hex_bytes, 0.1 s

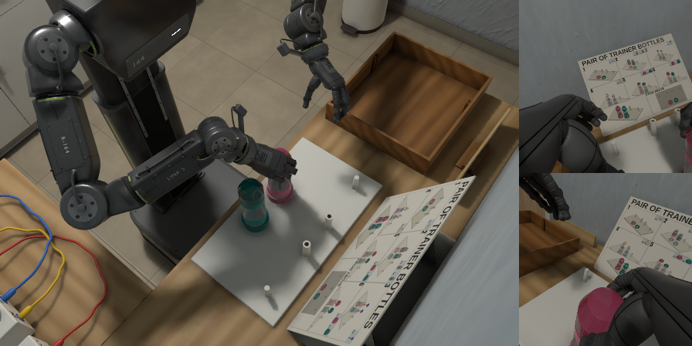R -13 919 591, 19 91 38, 90 0 -44, 51, tips 16 7 104, 18 71 105, 3 71 105, -11 64 102, -23 65 92. L 90 854 688, -18 87 -45, -79 14 59, 74, tips 13 4 104, 18 -82 105, 3 -82 105, -11 -82 102, -24 -83 89. Base. Camera 1074, -5 85 52, 100 6 0

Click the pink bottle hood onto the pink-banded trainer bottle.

80080080080080080060880379D80780083780180182280180080F8027FF815800800800800800800800151800800800800800800800800800800800800800800800800800800
